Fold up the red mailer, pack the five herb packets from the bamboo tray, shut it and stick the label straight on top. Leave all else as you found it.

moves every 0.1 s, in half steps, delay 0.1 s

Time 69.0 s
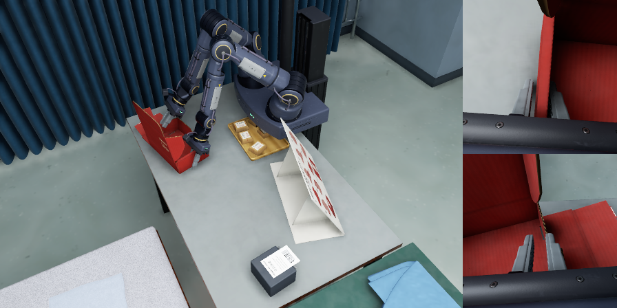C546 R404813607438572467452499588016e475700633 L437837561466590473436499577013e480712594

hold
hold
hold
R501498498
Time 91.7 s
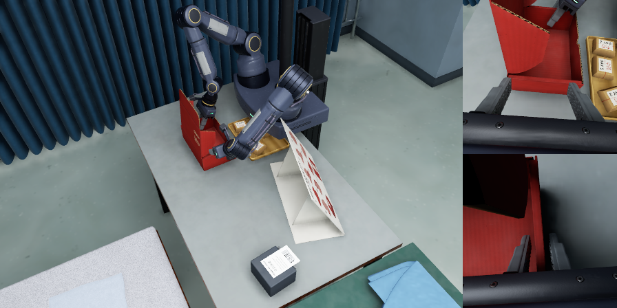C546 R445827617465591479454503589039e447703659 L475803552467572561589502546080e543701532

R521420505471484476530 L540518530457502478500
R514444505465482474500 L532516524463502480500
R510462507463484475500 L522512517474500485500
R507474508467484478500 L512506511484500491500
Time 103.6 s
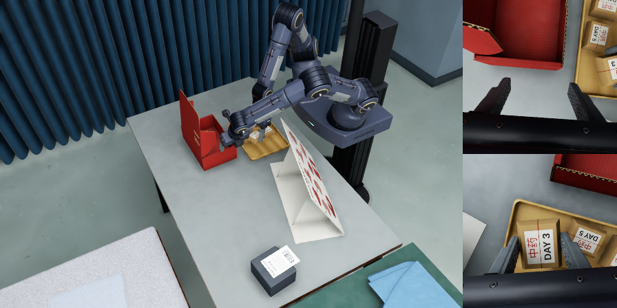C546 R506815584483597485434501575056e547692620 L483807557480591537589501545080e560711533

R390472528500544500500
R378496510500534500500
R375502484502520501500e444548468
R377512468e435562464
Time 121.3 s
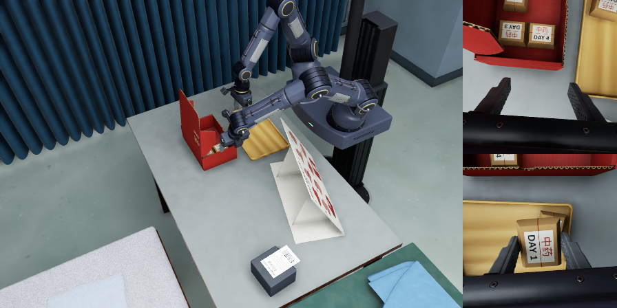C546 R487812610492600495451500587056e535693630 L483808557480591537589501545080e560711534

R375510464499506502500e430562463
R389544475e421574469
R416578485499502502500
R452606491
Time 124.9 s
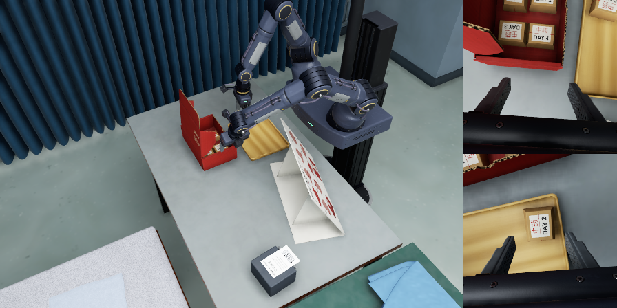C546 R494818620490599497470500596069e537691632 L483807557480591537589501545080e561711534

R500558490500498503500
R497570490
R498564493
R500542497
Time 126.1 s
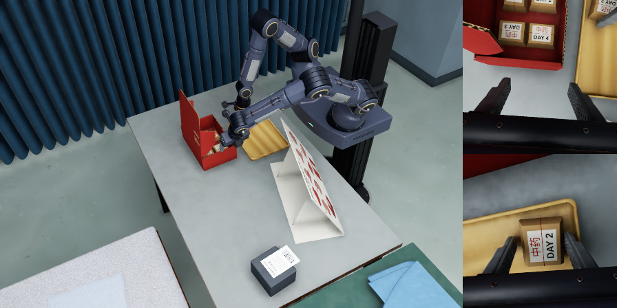C546 R493837617490599497469499595059e523704624 L483807557480591537589501545080e561711534

hold
hold
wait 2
R500448500
R498396499500498500500
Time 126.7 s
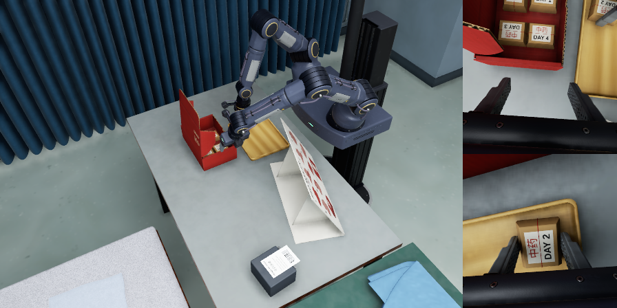C546 R493834617489599497470500595056e525702625 L483808557480591537589501545080e561711534

R491374486498492499500
R474394471500486500500
R440434446500482500500e517498490
R415474427500480500500e475532464
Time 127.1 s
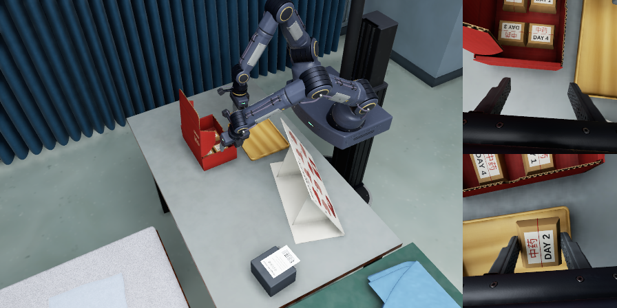C546 R488813612490599495463500593056e537692630 L483807558480591537589501545080e561711534

R402498420501486498500e450554453
R400506423500494500500
R406526433499498502500
R414548441
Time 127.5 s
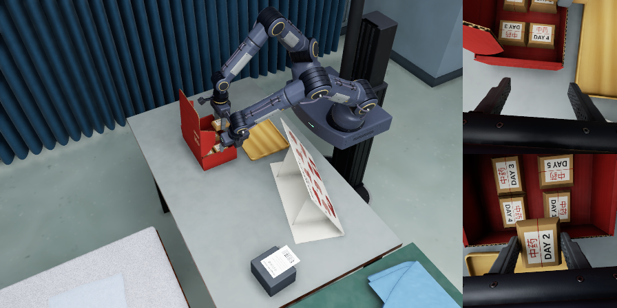C546 R467813596491600496455500589056e529701622 L483807557480591537589501545080e561711534

R440580460
R467596481
R488570493
R497532500
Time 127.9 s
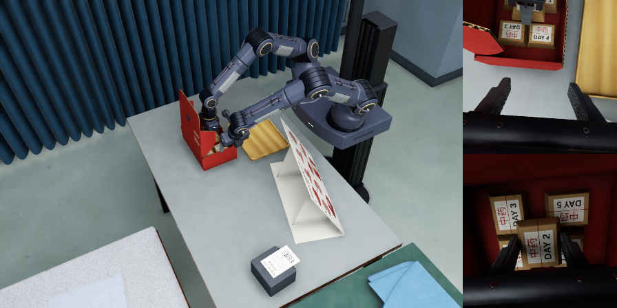C546 R456831589491599496455500589056e516721614 L483807557480591537589501545080e561711534

R502506501
hold
hold
R502498501500500500513
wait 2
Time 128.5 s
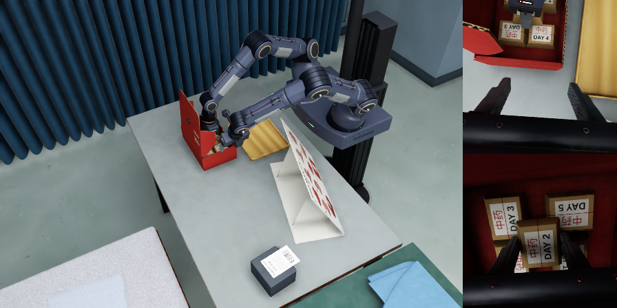C546 R456832589490599495455500589056e516721614 L483807557480591537589501545080e561711534

hold
hold
hold
R502490504
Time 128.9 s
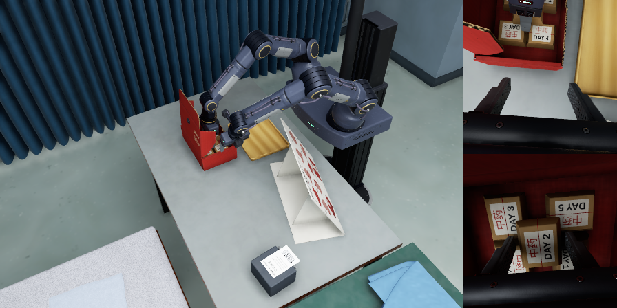C546 R456832589491599495455500589069e516721614 L483807557480591537589501545080e561711534

R514446515
R529400529500498503500
R540382547500488507500e559400544
R543394557500476513500
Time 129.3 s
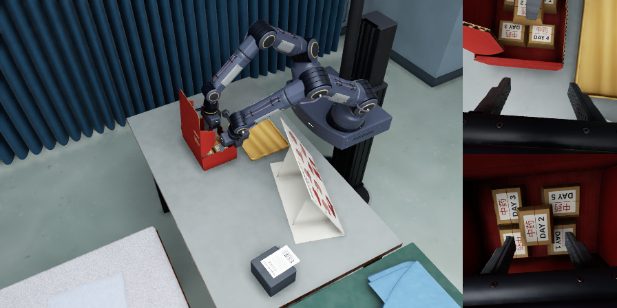C546 R459818593489599495453499588069e520712618 L483807557480591537589501545080e561711534

R528412546501462518500
R515422531501450526521 L496502502
R504432518500444527500 L478518509
R500438513500442530500 L458536516501500498500
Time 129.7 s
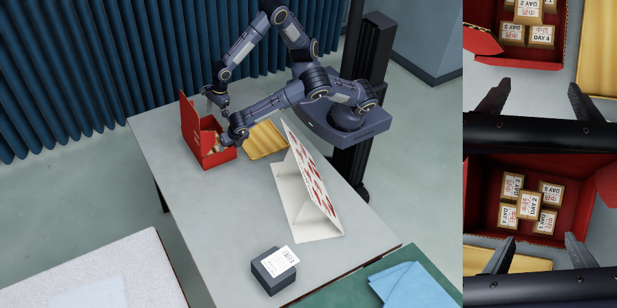C546 R465799601474596488427489567069e534691634 L481809558480591537589501545080e559713534

R497440510500444530500 L453552520
R498442506500446527500 L462554514
R493438502499444529500 L480544507
R488438499500444530500 L495530504
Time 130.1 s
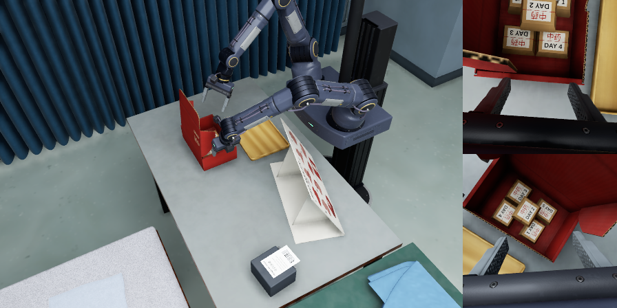C546 R463786602462589475410471533090e538685650 L473819561481591538589500545080e550723536

R480434490500444530500 L502522501
R474436481499446529500 L503518500500500500500
R462436474499446529500
R455438467499444529500
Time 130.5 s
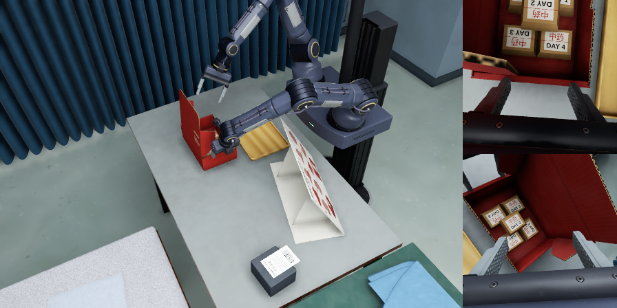C546 R459774600457581460412453500090e537684661 L473821561480590539589500545080e549725536

R446444455499442529500
R443460446499446529500
R450502440499466519500 L503518500
R457536441500482510500
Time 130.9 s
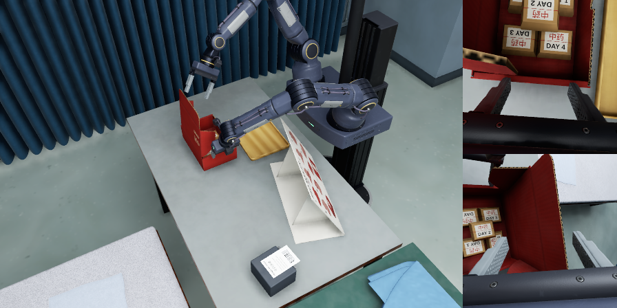C546 R446766589461573443430437467090e523691668 L473821561480590539589500545080e550725535

R470544453
R482534467
R495518484
hold
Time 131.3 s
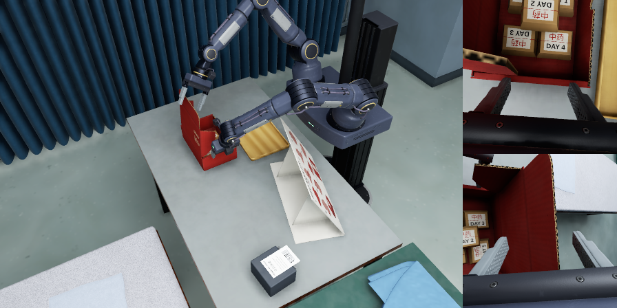C546 R441773581461572442432436465090e516696662 L473821561480590539589500545080e550725535

hold
hold
R500500500498500499460
R502502501498500499460
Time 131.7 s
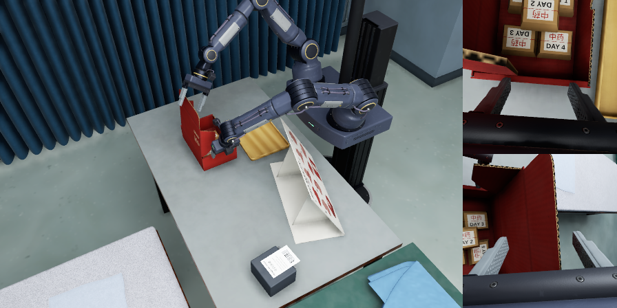C546 R441773582461572442432436465090e516696662 L473821561480590539589500545080e549725535

R505506504500500500460
R509508504500500500460
R511508506500500500460
R511508506500500500460
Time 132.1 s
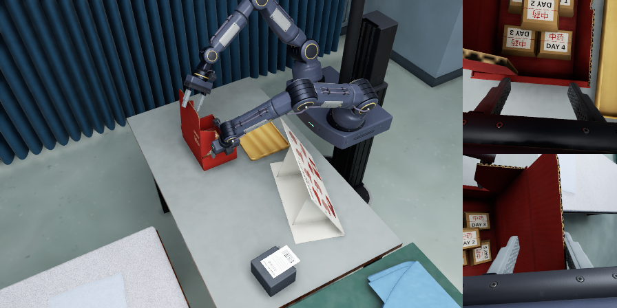C546 R442775582461572442432435466052e516697663 L473821561480590539589500545080e549725535

R510510507500500500460
R508510503498500503460
R501512498488500523461
R496514495477500545500
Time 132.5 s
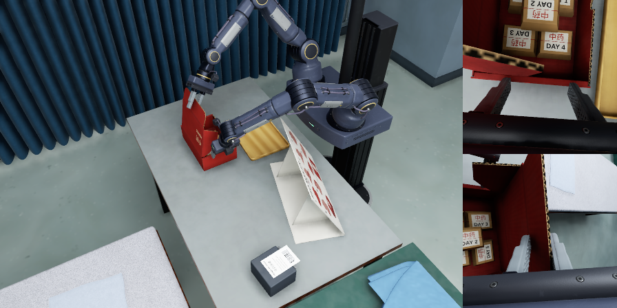C546 R443776583459570441434433467019e516696664 L473821561480590539589500545080e549725535

R489514494469500559500
R486510492467500565500e418600576
R484508491465500564500e416620557
R484510491465500564500e420632530
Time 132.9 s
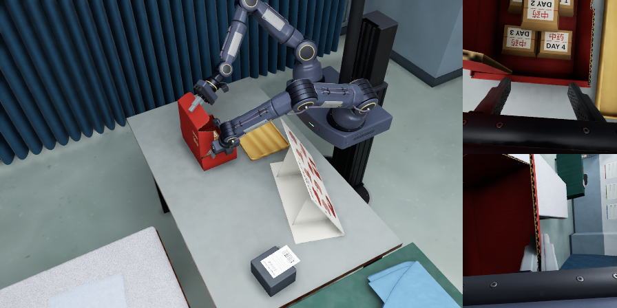C546 R442779582437533430469407484003e506708678 L472821561480590539589500545080e549725535

R486510489468502561500e434626508
R489510492468502556500e445628494
R489510494472502551500e459616485
R492510494475502544500e471600479
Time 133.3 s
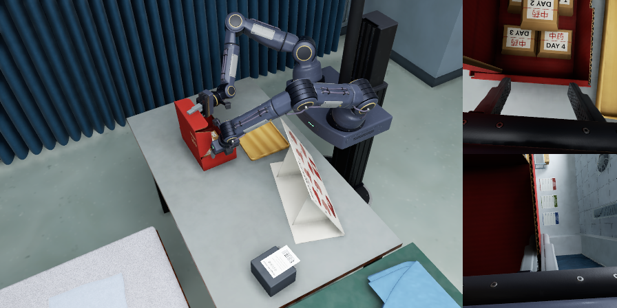C546 R439782581434483427516402509002e490741682 L472821561480590539589500545080e550725535

R495506496485504526500
hold
hold
R505494504515504469500 L507518500
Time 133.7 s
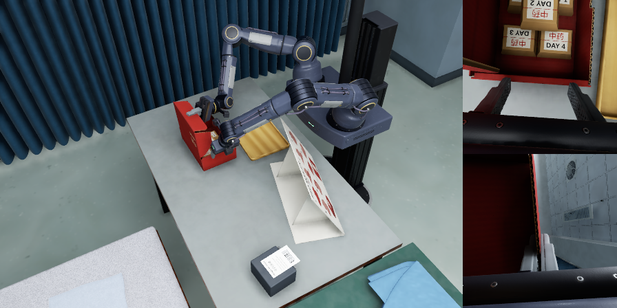C546 R438782580437471428527405514002e488748680 L472821561480590539589501545080e549725535

R512486507532504439500
R522484511538502431500
R523486512535502436500
R526488512529500444500
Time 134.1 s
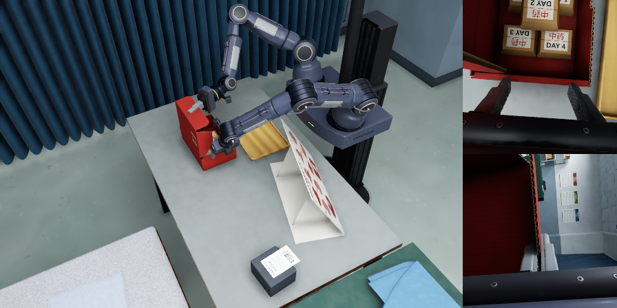C546 R441780582433522429480403489003e500718682 L472821561480590539589501545079e549725535

R526490512522500454540
R517492508511498476540
R509494502502498494540
R503496500497498500540
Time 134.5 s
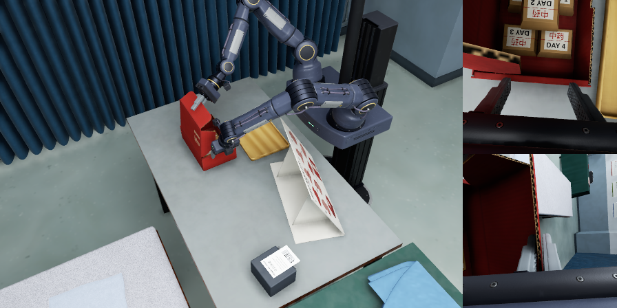C546 R445779584441543432459411479015e509705678 L472821561480590539589500545079e549725535

R502498501497500500538
R500498500
hold
hold
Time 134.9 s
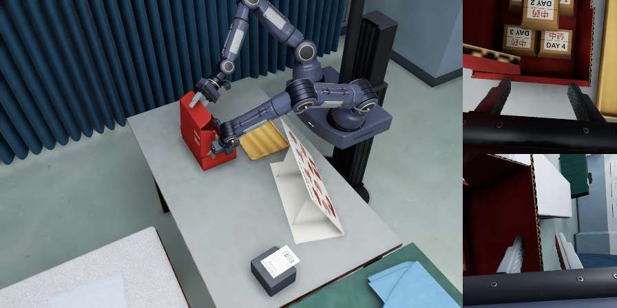C546 R445778584441542432459411480043e508705679 L472821561480590539589500545079e549725535

hold
hold
hold
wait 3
R528468536508500489500
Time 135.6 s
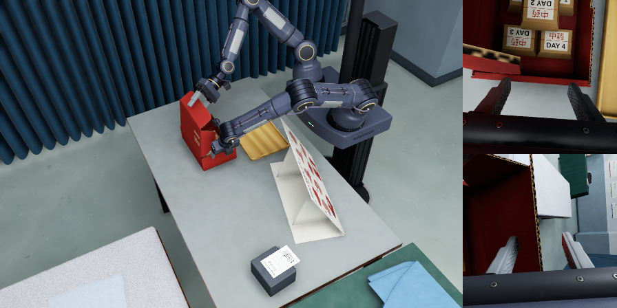C546 R445778584441542432459411480060e508706679 L472821561480590539589500545079e549725535

R552440564515500476500
R542440544519500471500
R515460506519500471500
R499466484520502473500
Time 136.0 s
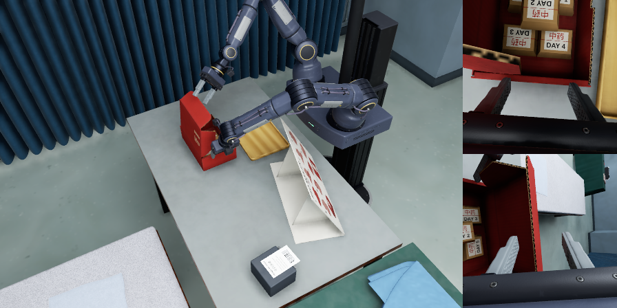C546 R452769592449558437446421472060e526690676 L472821561480590539589500545079e549725535

R494468481523504469500e526480432
R487460470530504460500
R479468467536506455500
R479482465535506456500
